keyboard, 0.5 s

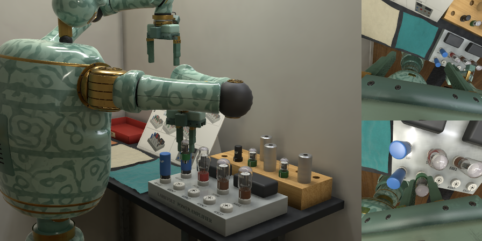R 15 446 1472, 0 100 0, 90 0 -43, 26. L -59 210 1705, 1 100 0, 73 0 -69, 110. Base. Camera 624, 0 24 97, 100 0 0

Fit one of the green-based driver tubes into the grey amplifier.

R> a2 f11 s1 x8
